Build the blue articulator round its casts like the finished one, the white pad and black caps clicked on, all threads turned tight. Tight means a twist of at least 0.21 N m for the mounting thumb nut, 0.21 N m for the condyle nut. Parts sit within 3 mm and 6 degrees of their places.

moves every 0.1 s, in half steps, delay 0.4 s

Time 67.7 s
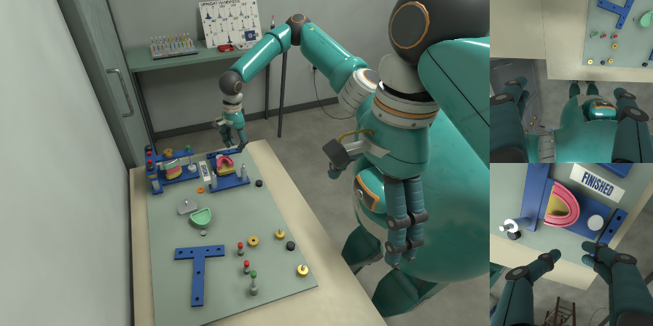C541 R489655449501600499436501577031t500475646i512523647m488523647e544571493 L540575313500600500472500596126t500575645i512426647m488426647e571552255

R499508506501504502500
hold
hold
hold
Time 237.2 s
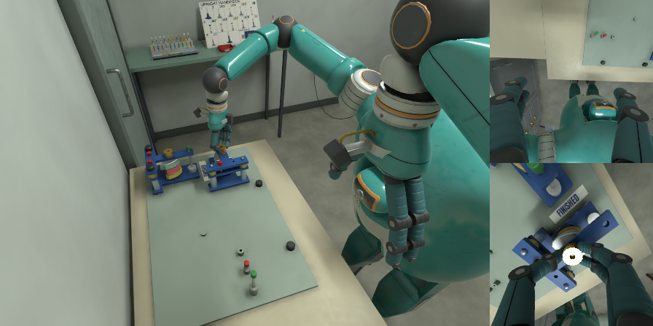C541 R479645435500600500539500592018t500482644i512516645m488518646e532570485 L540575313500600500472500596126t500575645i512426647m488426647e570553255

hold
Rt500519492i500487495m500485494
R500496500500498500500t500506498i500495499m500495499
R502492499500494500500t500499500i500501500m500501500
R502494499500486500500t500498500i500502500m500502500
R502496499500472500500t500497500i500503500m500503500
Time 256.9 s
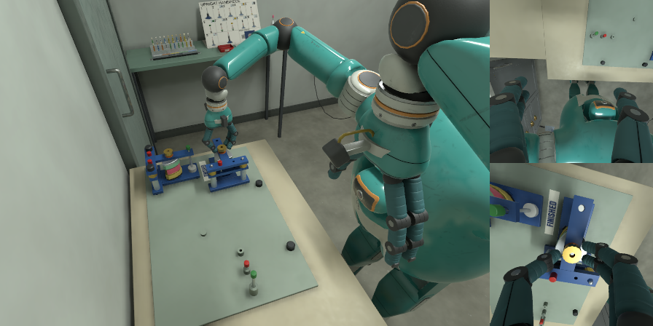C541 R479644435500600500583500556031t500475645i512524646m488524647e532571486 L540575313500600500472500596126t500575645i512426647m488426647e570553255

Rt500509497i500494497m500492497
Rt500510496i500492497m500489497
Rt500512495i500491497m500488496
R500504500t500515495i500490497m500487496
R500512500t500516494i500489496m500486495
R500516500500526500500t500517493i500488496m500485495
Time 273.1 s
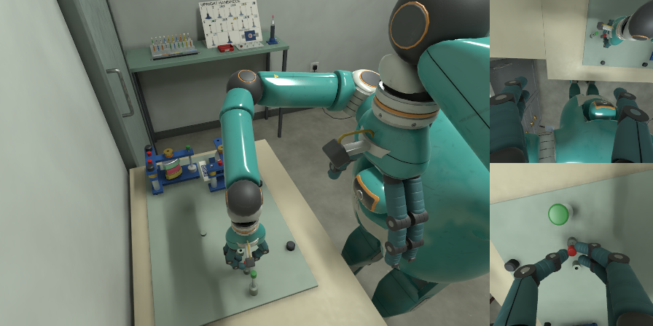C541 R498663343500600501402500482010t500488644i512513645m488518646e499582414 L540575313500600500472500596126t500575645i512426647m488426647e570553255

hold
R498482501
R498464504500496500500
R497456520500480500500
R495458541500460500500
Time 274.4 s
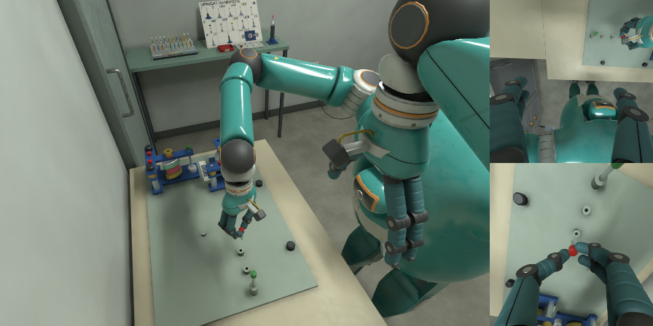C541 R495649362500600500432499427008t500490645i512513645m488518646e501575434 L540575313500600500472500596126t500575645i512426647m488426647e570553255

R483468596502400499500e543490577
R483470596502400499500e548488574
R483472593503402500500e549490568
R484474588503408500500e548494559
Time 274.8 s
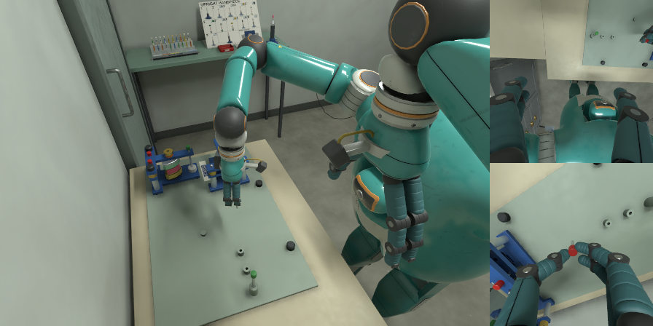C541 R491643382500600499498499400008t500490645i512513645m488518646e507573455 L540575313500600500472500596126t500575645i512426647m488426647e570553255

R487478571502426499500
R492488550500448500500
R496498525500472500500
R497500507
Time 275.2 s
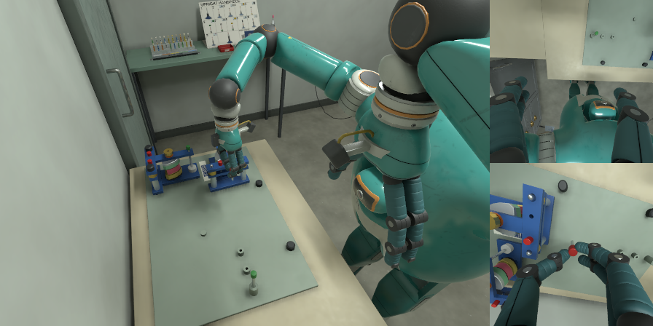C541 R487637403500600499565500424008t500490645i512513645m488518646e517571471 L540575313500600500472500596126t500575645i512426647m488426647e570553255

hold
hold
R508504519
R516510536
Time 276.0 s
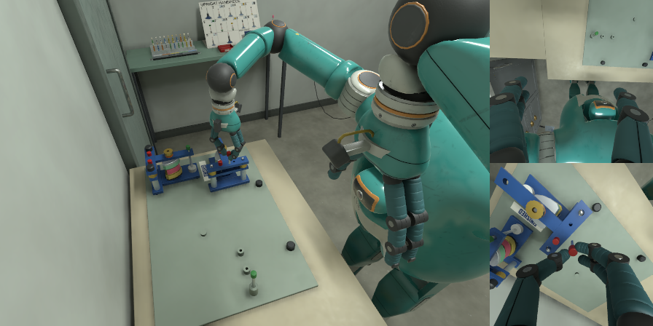C541 R486634415500600499590500456008t500490645i512513645m488518646e525571480 L540575313500600500472500596126t500575645i512426647m488426647e570553255

R499508498
hold
hold
R500500500
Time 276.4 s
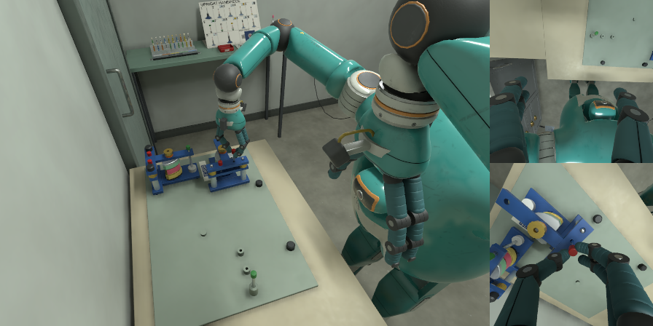C541 R489638421500600499590500455008t500490645i512513645m488518646e529572484 L540575313500600500472500596126t500575645i512426647m488426647e570553255

R500504500
R498518501
R498532501
R500534500
R500528500
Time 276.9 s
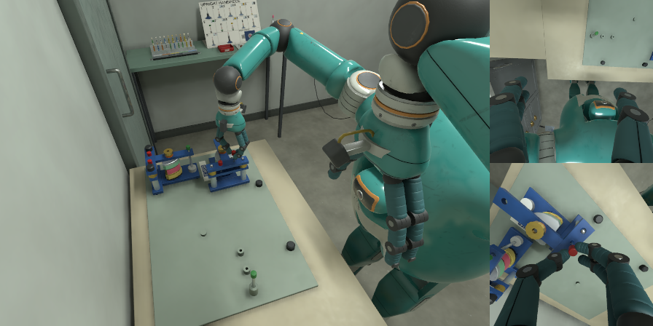C541 R489639421500600499590500455008t500490645i512513645m488518646e529572484 L540575313500600500472500596126t500575645i512426647m488426647e570553255

R500516500
hold
hold
hold
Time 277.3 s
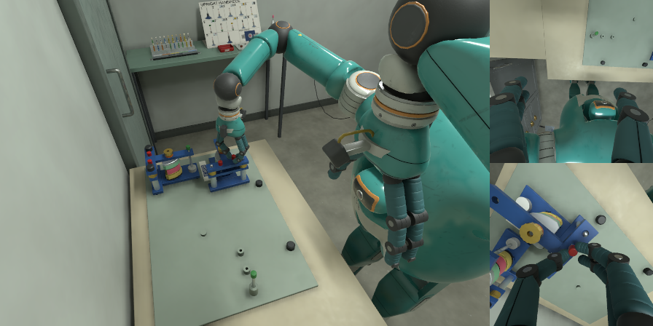C541 R489644421500600499590499455008t500490645i512513645m488518646e528573484 L540575313500600500472500596126t500575645i512426647m488426647e570553255

Rt500503499i500496499
Rt500499500i500499500
Rt500498500i500501500m500502500
Rt500497500i500503500m500503500
Rt500497500m500502500
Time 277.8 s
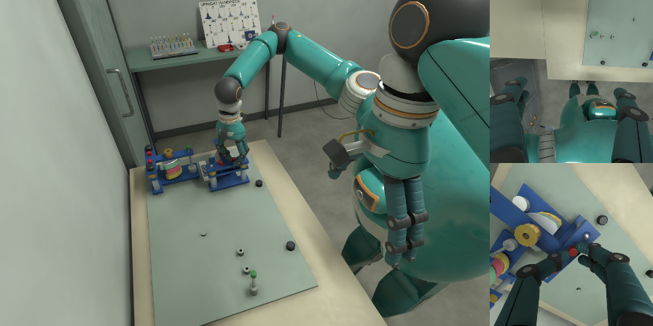C541 R489646421500600499590500456008t500490645i512513645m488518646e528574484 L540575313500600500472500596126t500575645i512426647m488426647e570553255

Rm500499500
Ri500499500m500497500
hold
hold
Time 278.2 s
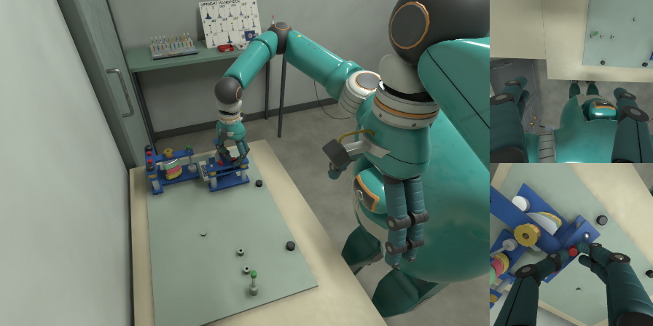C541 R489646421500600499590500456012t500488645i512515646m488519646e528574484 L540575313500600500472500596126t500575645i512426647m488426647e570553255

R500498500
R500486500t500499500
R503466500500502500500t500496500
R519458499500520500500i500502500m500501500
R548468498500550500500t500496501i500502501
R573490499500578500500i500502501
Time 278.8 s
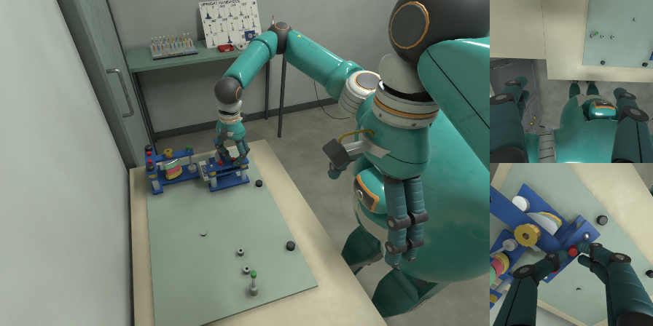C541 R489646421500600499590500455013t500486645i512515646m488517646e528574484 L540575313500600500472500596126t500575645i512426647m488426647e570553255

R585514498500592500500i500502501
R576540497500584500500
R555566498499562498500
R532580499499536498500e493510497
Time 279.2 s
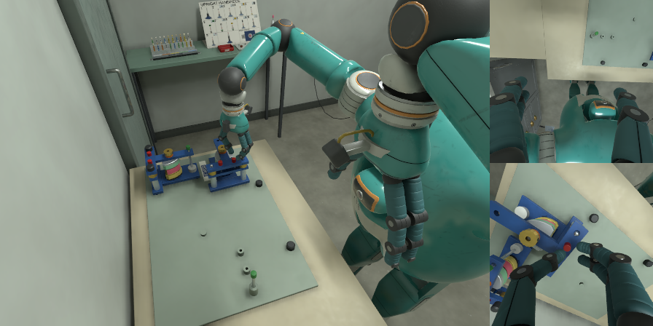C541 R493639421500600499580499440017t500483645i512516646m488517646e531572486 L540575313500600500472500596126t500575645i512426647m488426647e570553255

R512582499
R500574500500504500500
R500568500
R500548500
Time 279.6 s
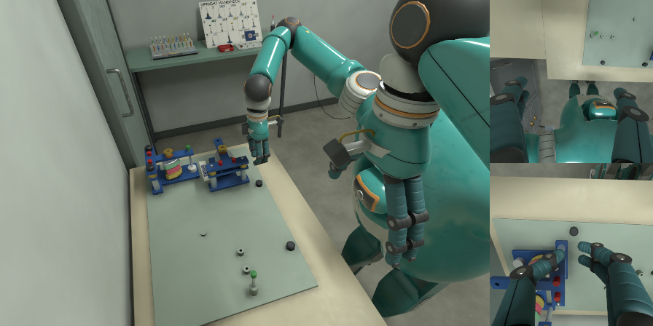C541 R509646421500600499535499406019t500481645i512518647m488518646e536572489 L540575313500600500472500596126t500575645i512426647m488426647e570553255

hold
hold
R499500498
hold
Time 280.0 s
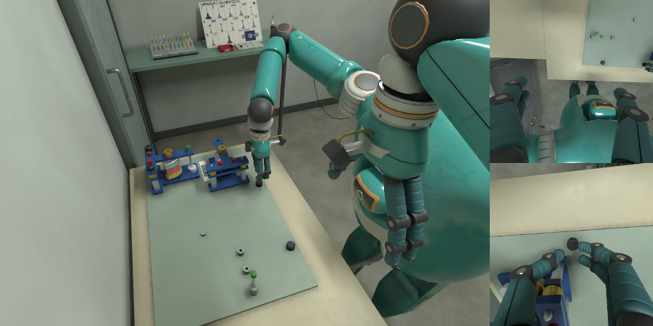C541 R511663421501600499529499404019t500481646i512518647m488518646e531576487 L540575313500600500472500596126t500575645i512426647m488426647e570553255

R498500501
Rt500495500i500505500m500505500
hold
hold
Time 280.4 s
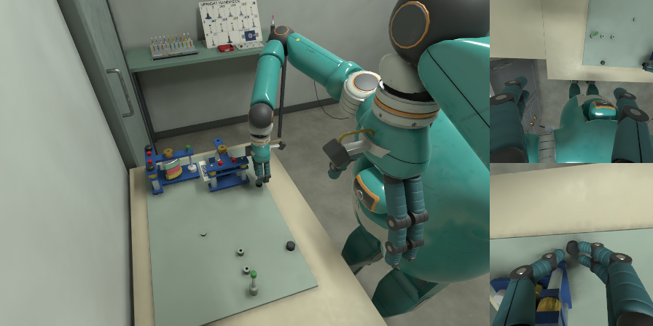C541 R511665420500600499529499404019t500481646i512518647m488518646e530577487 L540575313500600500472500596126t500575645i512426647m488426647e570553255

Rt500498500
R500510500
R499530498
R499534498
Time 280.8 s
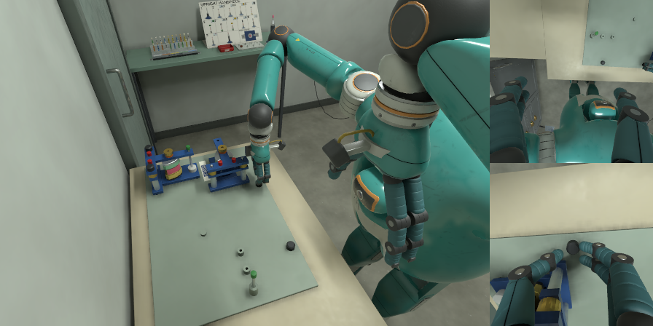C541 R511665421500600499529499404025t500478646i512521647m488521646e530577487 L540575313500600500472500596126t500575645i512426647m488426647e570553255

R500518500
hold
R500500500500498500500
hold
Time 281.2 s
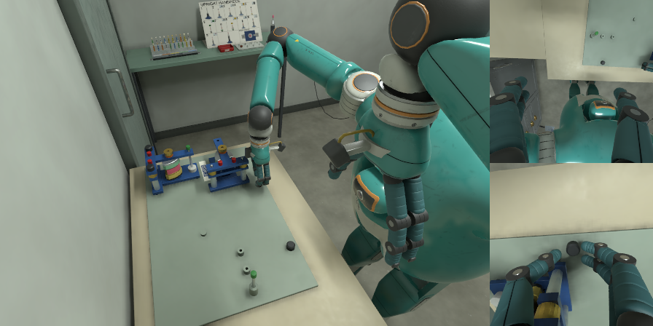C541 R511668421500600499529499404029t500476646i512523647m488523646e529579486 L540575313500600500472500596126t500575645i512426647m488426647e570553255

R500500500
Rt500505500i500495500m500496500
hold
Rt500505500i500495500m500496500
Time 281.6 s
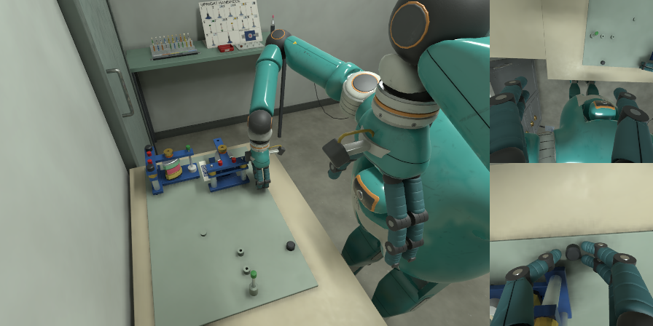C541 R511670420501600499529499404029t500476646i512523647m488523646e529580486 L540575313500600500472500596126t500575645i512426647m488426647e570553255

Rt500505500i500495500m500496500
Rt500505500i500495500m500496500
Rt500503500i500495500m500496500
Rt500502499i500498499m500499500
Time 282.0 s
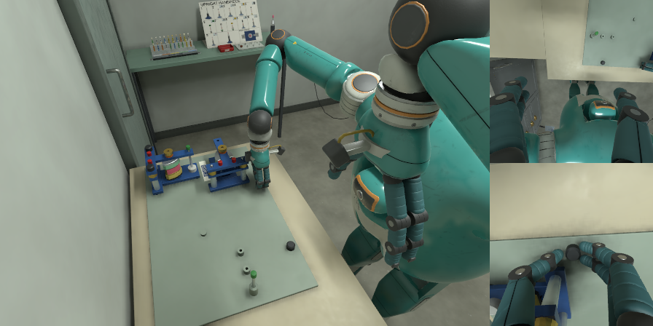C541 R511670420501600499530499404022t500480646i512519647m488520646e529580486 L540575313500600500472500596126t500575645i512426647m488426647e570553255

Rt500507497i500496498m500496499
Rt500511496i500493497m500494498
Rt500512495i500492497m500492497
R500486500t500511496i500491497m500491497
R500460500
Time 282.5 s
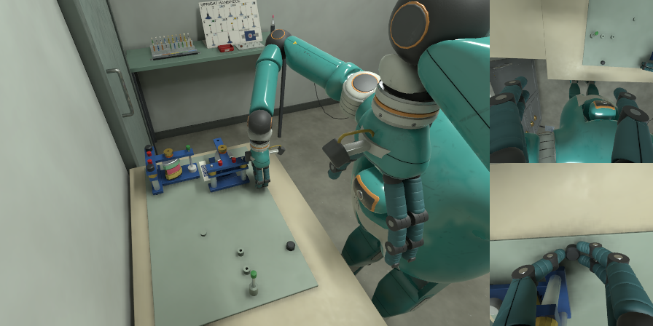C541 R511670420501600499530499404017t500482646i512516647m488517647e529580486 L540575313500600500472500596126t500575645i512426647m488426647e570553255

R502436499
R503424500
R501418502
R498416501
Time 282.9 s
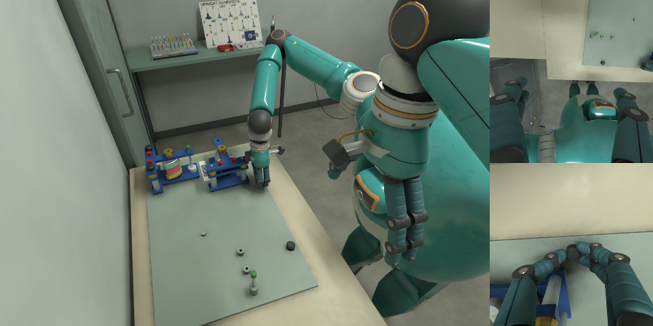C541 R511669420501600499530499404015t500485645i512516647m488517647e529579486 L540575313500600500472500596126t500575645i512426647m488426647e570553255

R477420506
R447428518502502499500
R436458521
R446496517500502500500
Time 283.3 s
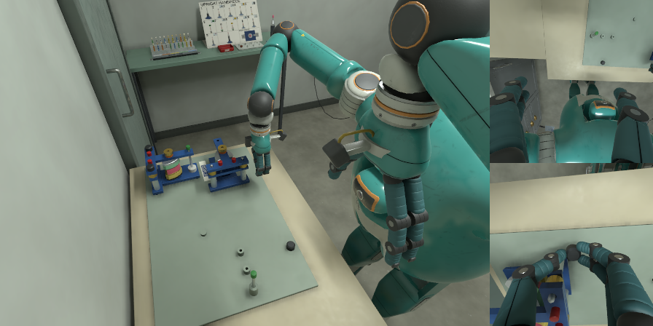C541 R511654421500600499529499404015t500484645i512516647m488517647e534574489 L540575313500600500472500596126t500575645i512426647m488426647e570553255

R467516512
hold
R497502500
hold
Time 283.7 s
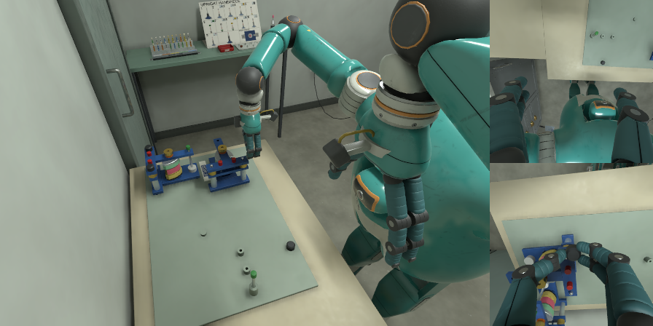C541 R502640424501600500529499404015t500484645i512516647m488517647e536571489 L540575313500600500472500596126t500575645i512426647m488426647e570553255

hold
R500506500
R498512501
R498516501
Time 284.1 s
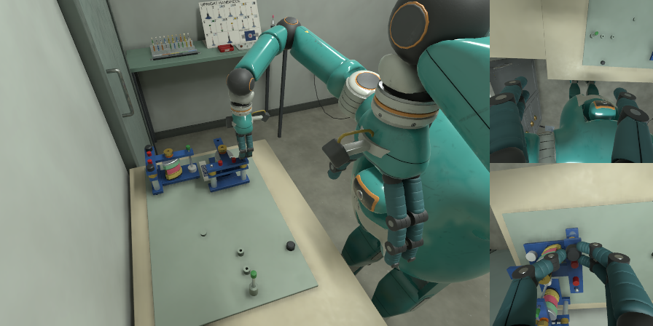C541 R497642425500600500528499404015t500484645i512516647m488517647e535572489 L540575313500600500472500596126t500575645i512426647m488426647e570553255

R500514500
R500510500
R500504500
hold
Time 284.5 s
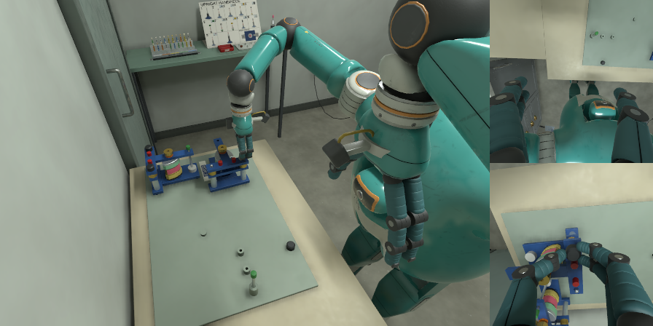C541 R497643425500600500528500404015t500484645i512516647m488517647e535572488 L540575313500600500472500596126t500575645i512426647m488426647e570553255

hold
R500500500t500505498i500496498m500495498
Rt500501500i500499500m500499500
Rt500498500i500502500m500502500
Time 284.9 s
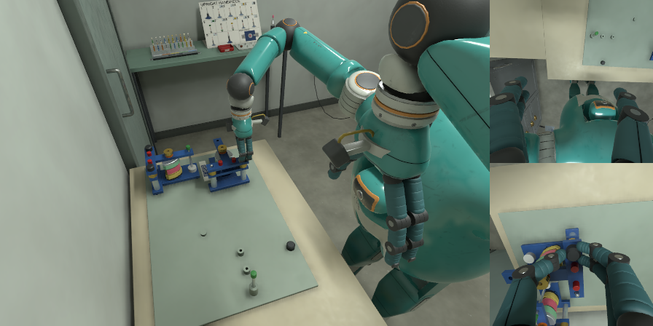C541 R497645425500600500528500404014t500484645i512515647m488517647e535573488 L540575313500600500472500596126t500575645i512426647m488426647e570553255

Rt500497500i500503500m500503500
Rt500497500i500504500m500504500
Rt500497500i500504500m500504500
Rt500497500m500502500
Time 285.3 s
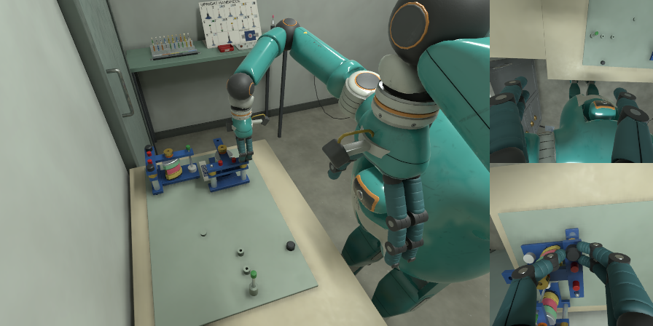C541 R497645425500600500528499404016t500483646i512516647m488517647e535573488 L540575313500600500472500596126t500575645i512426647m488426647e570553255

hold
Rt500498500
hold
hold
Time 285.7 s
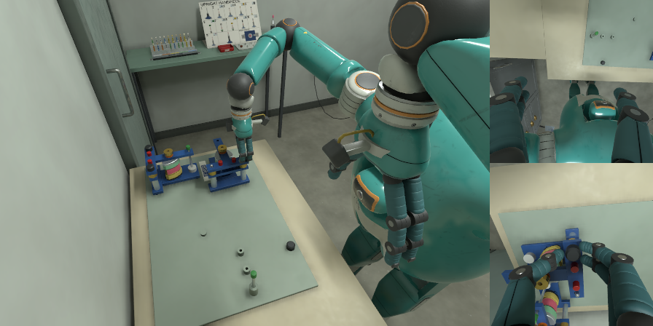C541 R497645425500600500528500404024t500480646i512520647m488521647e535573488 L540575313500600500472500596126t500575645i512426647m488426647e570553255

R500498500
R500488497
R503472493
R504474482e494488492
R509490471
R508508470
R506518484
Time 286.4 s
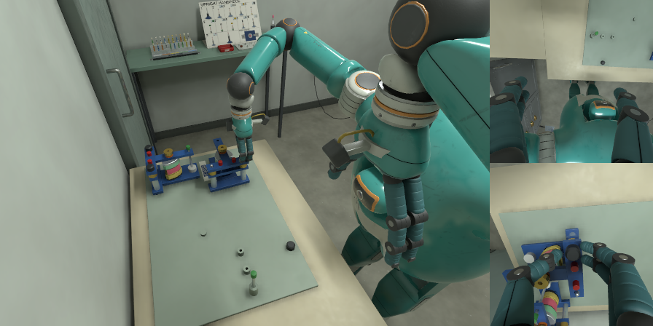C541 R497644425500600500528500404027t500477646i512521647m488522647e535572488 L540575313500600500472500596126t500575645i512426647m488426647e570553255

R502522496
R500530500
R500532500
R502530499
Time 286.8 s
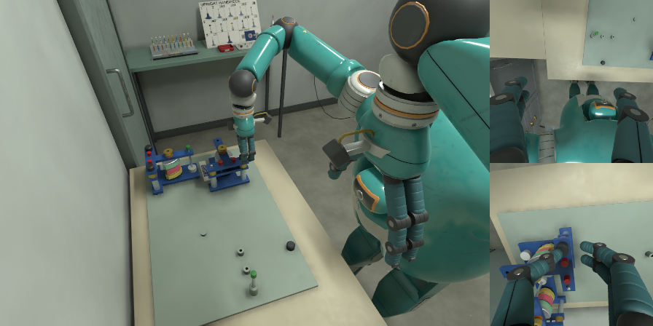C541 R498641420500600500528500404027t500477646i512521647m488522647e532571486 L540575313500600500472500596126t500575645i512426647m488426647e570553255

Rt500500502
hold
Rt500500503
R502520499
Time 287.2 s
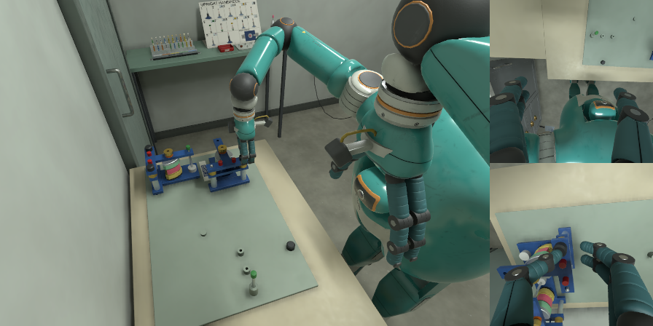C541 R498642420499600501528502404027t500478644i512521647m488522647e531571485 L540575313500600500472500596126t500575645i512426647m488426647e570553255

R502504499
R499494506t500500503
R497490520t500500502
R494492526
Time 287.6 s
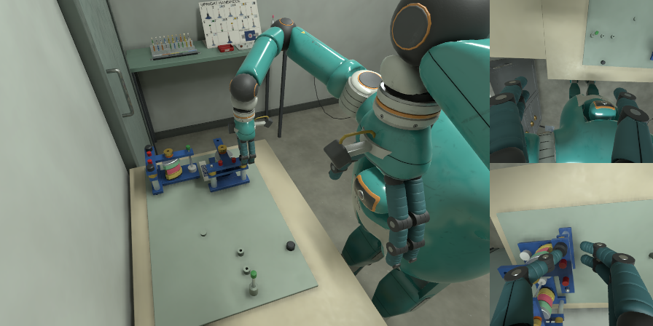C541 R498642420499600502528503404026t500478644i512521647m488522647e530572485 L540575313500600500472500596126t500575645i512426647m488426647e570553255

R494504526497500500500t500500499
R494518519t500500498
R496528508
R498524501
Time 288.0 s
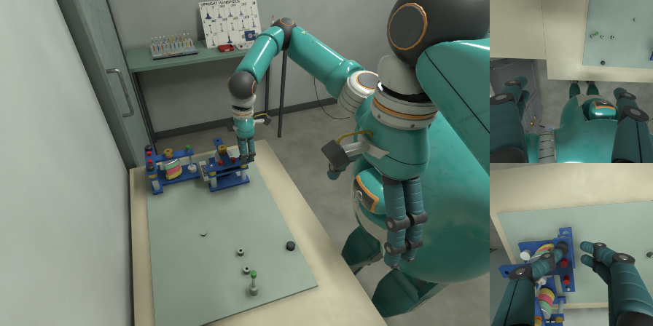C541 R498641421500600501528501404027t500477647i512521647m488522647e532571486 L540575313500600500472500596126t500575645i512426647m488426647e570553255

R500512500
hold
hold
hold
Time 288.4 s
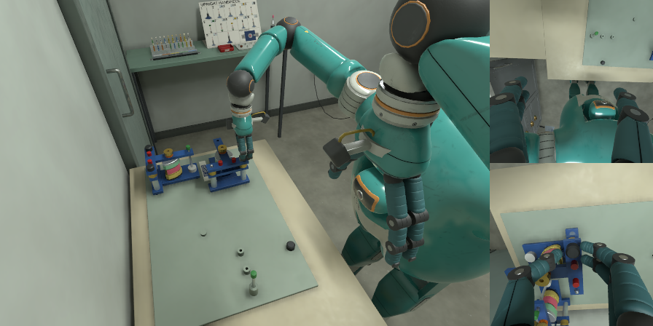C541 R497644425500600499528499404027t500478646i512521647m488522647e535572488 L540575313500600500472500596126t500575645i512426647m488426647e570553255

Rt500505500i500495500m500495500
hold
Rt500505500i500495500m500495500
Rt500505500i500495500m500495500
Rt500505500i500495500m500500499
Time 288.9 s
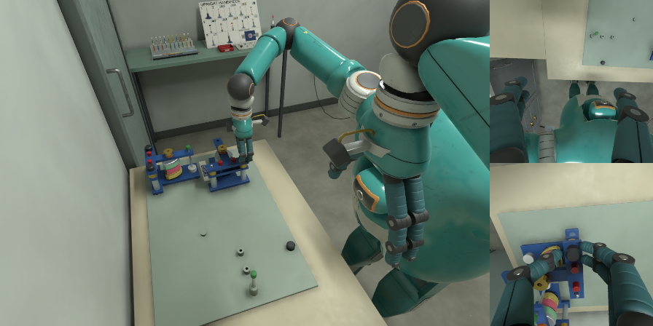C541 R497645425500600499528499404027t500477645i512521647m488522647e535572488 L540575313500600500472500596126t500575645i512426647m488426647e570553255

Rt500502499i500498499m500498499
Rt500506497i500495498m500494498
Rt500511495i500492496m500489497
R500500500t500509496i500493497m500491497
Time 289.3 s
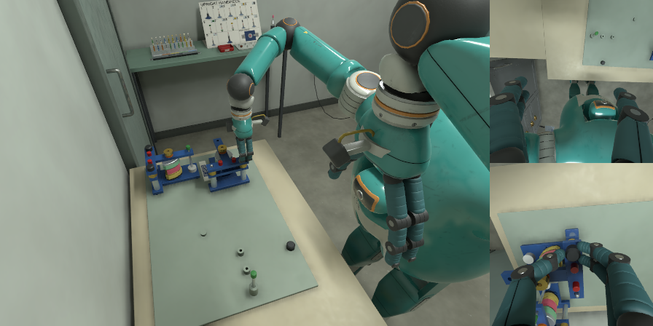C541 R497645425500600499528499404017t500483646i512516647m488518647e535572488 L540575313500600500472500596126t500575645i512426647m488426647e570553255

R500498500
R500494500
R500492500t500509497
hold
Rt500510496
Rt500511496i500493498m500491497
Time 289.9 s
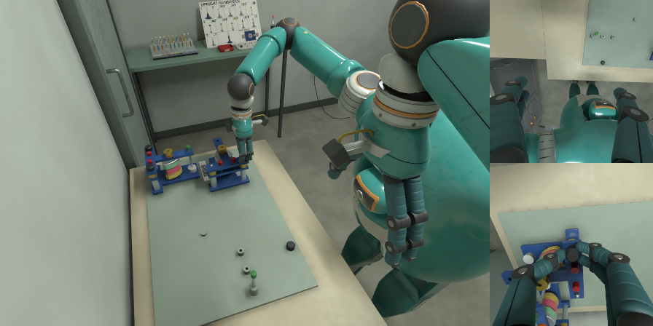C541 R497645425500600499528499404015t500484645i512515646m488517646e535572488 L540575313500600500472500596126t500575645i512426647m488426647e570553255

Rt500512495i500492497m500490497
Rt500513495i500491497
Rt500506498i500496499m500495499
R500504500t500499500i500501500m500500499
